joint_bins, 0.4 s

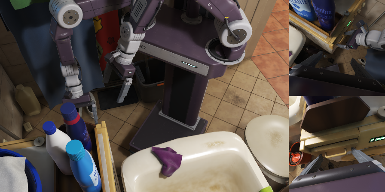R joints 27 75 102 105 34 6, 467 -240 793, 42 39 -82, 68 -74 0, 110. L joints -57 37 116 119 -13 88, 340 -146 971, 35 -18 -92, -46 -89 0, 110. Torso joints 745. Camera 838 285 1760, -53 -31 -79, -50 87 0

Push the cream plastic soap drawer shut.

129 125 131 127 128 127 255 128 128 129 126 128 129 255 128
